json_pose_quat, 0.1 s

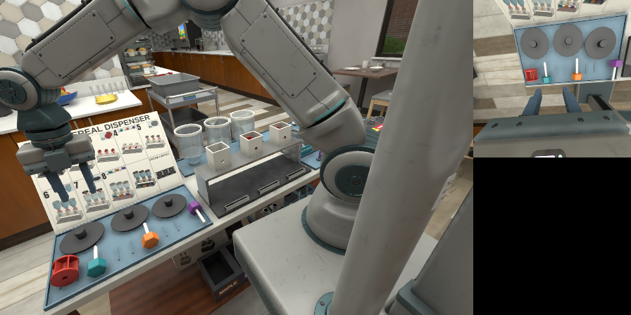R 359 495 225, -1 5 -100, 8 -100 -5, 42. Base. Camera -144 337 502, 78 -37 -50, -46 -88 -7
{"arm": {"position": [0.359, 0.495, 0.225], "rotation": [0.025, -0.999, -0.039, 0.005], "gripper": 0.042}, "base": [0.000, 0.000, 0.000]}

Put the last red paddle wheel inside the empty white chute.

{"arm": {"position": [0.350, 0.547, 0.201], "rotation": [0.030, -0.999, -0.039, 0.004]}}
